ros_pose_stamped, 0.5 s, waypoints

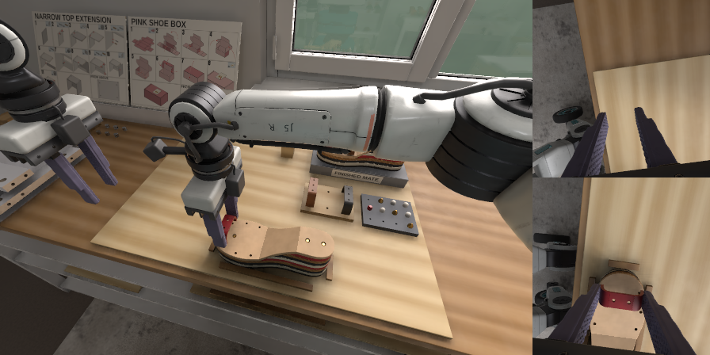R 391 145 81, 0 0 -100, 100 -6 0, 60. L 387 399 152, 0 0 -100, 100 -6 0, 40. Base. Camera 150 15 480, 70 13 -70, 19 -98 0
right_pose: {position: {x: 0.3910, y: 0.1454, z: 0.0811}, orientation: {x: -0.727, y: -0.687, z: -0.001, w: 0.000}}
right_gripper: {position: 0.0602}
left_pose: {position: {x: 0.3873, y: 0.3988, z: 0.1515}, orientation: {x: -0.727, y: -0.687, z: 0.000, w: 0.000}}
left_gripper: {position: 0.0396}
base: {forward: 0.0000, left: 0.0000, turn_left: 0.000}

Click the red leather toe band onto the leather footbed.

right_pose: {position: {x: 0.3909, y: 0.1464, z: 0.0703}, orientation: {x: -0.727, y: -0.687, z: -0.001, w: 0.000}}
right_gripper: {position: 0.0507}
